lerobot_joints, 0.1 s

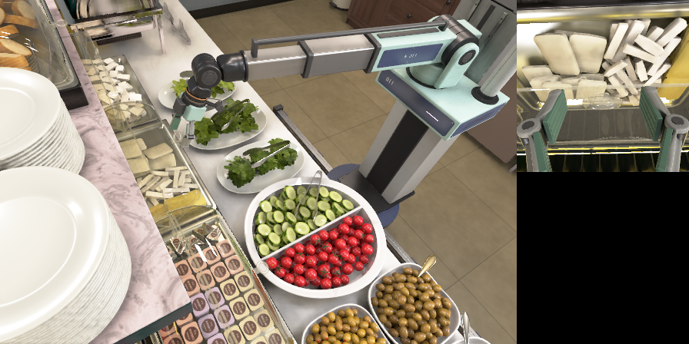R joints 13 89 188 153 6 -65 -14, 927 -177 966, 42 0 -91, 0 100 0, 72. Torso joints 691. Base. Camera 1140 505 1717, -38 -48 -79, -85 51 10
{"j1.pos": 12.7, "j2.pos": 89.4, "j3.pos": 188.3, "j4.pos": 152.7, "j5.pos": 5.5, "j6.pos": -65.0, "j7.pos": -13.9, "grip.pos": 75, "t1.pos": 691.0, "forward.pos": 0.0, "left.pos": 0.0, "turn_left.pos": 0.0}

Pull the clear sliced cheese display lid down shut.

{"j1.pos": 12.5, "j2.pos": 89.3, "j3.pos": 190.7, "j4.pos": 155.1, "j5.pos": 5.5, "j6.pos": -64.8, "j7.pos": -13.8, "grip.pos": 75, "t1.pos": 691.0, "forward.pos": 0.0, "left.pos": 0.1, "turn_left.pos": 0.0}
